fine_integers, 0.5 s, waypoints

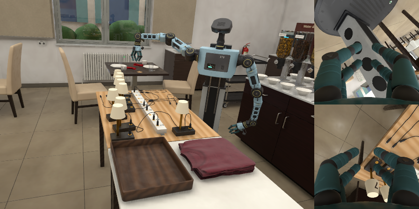R 28 -768 1077, 7 -2 -100, 33 94 0, 26, tips 18 -21 131, 19 20 131, -19 21 131, -19 -21 131. L -27 223 508, -10 -77 -63, 66 -53 53, 17, tips 19 17 131, 19 -17 131, -19 -16 131, -19 17 131. Base. Camera 2051 122 1465, -89 -28 -36, -33 94 7
2831,-76786,107731,5091,30236,-166,2551,1836,-2122,13099,1857,2049,13095,-1857,2102,13090,-1857,-2058,13131,-2669,22293,50782,21744,7718,-4933,1722,1856,1682,13122,1857,-1661,13112,-1857,-1645,13104,-1857,1673,13108,0,0,0

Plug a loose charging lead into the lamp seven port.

5164,-73090,101649,-2404,34207,-293,2564,1836,-2077,13140,1857,2083,13104,-1857,2064,13109,-1857,-2147,13125,-2663,22310,50780,21740,7716,-4934,1763,1856,1638,13068,1857,-1719,13058,-1857,-1676,13113,-1857,1653,13109,11,20,-1
